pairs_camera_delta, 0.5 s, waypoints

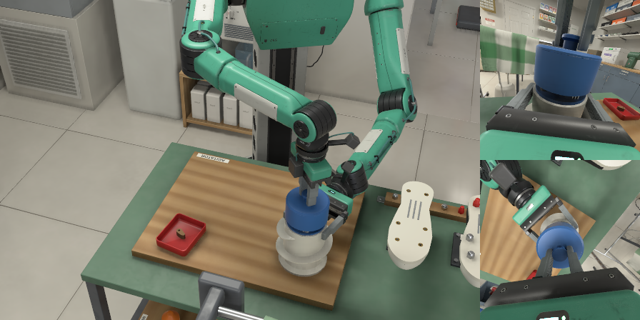R 153 79 1378, 1 76 65, 35 60 -72, 28. L 157 150 1441, -63 50 -59, -77 -41 49, 98. Base. Camera 1184, -1 -77 -64

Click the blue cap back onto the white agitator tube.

R: position x=+0 y=+18 z=+16 rotation rx=+0.0 ry=+0.1 rz=-0.1 grip=-10 | L: position x=+0 y=+2 z=+1 rotation rx=+0.1 ry=+0.3 rz=-0.3 grip=-18 | base forward=+0 left=+0 turn_left=+0.0
